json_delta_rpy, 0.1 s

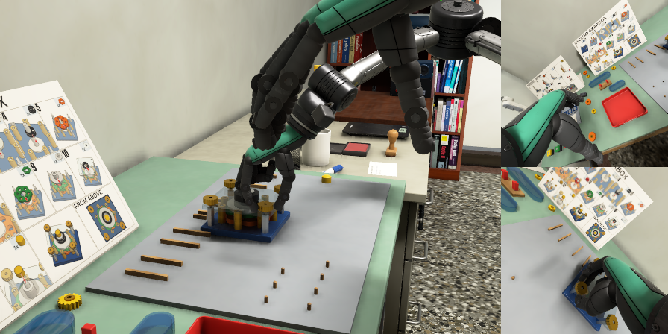R 571 -168 76, -1 -1 -100, 99 15 -1, 25, tips 15 27 124, 24 67 125, 6 66 125, -10 40 65, -22 39 59. L 423 292 308, 0 0 -100, -100 0 0, 96, tips 15 12 123, 21 -106 124, 4 -106 125, -13 -107 122, -28 -104 102. Base. Camera 401 732 408, 21 -94 -28, -98 -22 1

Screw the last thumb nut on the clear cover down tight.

{"right": {"position": {"x": 0.4, "y": -0.1, "z": -0.1}, "rotation": {"roll": 0.0, "pitch": -0.3, "yaw": 3.1}, "grip": 0.20, "thumb": {"thumb_x": -0.1, "thumb_y": -2.5, "thumb_z": -0.5}, "index": {"index_x": 0.1, "index_y": 1.1, "index_z": -0.5}, "middle": {"middle_x": -0.2, "middle_y": 1.2, "middle_z": 0.2}}}
